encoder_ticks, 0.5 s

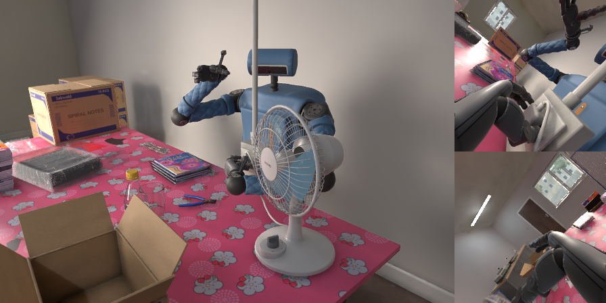R joints 86 17 -33 139 32 -91 134, 421 -1 475, 29 96 2, 95 -29 9, 96, tips 17 -13 122, 29 106 124, 6 107 125, -18 107 121. L joints 63 41 -62 88 149 -91 -6, 376 133 127, -96 -22 -14, -21 98 -6, 46, tips 16 -18 123, 27 -80 125, 6 -81 124, -13 -41 63. Torso joints 294. Camera 1245 1124 656, -58 -74 -34, -78 63 -3
3024,2238,1676,3632,2414,1008,3574,96,17,-13,122,29,106,124,6,107,125,-18,107,121,2760,2517,1348,3044,3748,1012,1977,46,16,-18,123,27,-80,125,6,-81,124,-13,-41,63,294

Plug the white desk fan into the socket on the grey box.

3023,2239,1676,3630,2414,1010,3573,96,17,-13,122,29,106,124,6,107,125,-18,107,121,2782,2492,1358,2973,3727,989,1958,64,18,-4,123,27,-84,125,6,-84,124,-13,-41,67,294
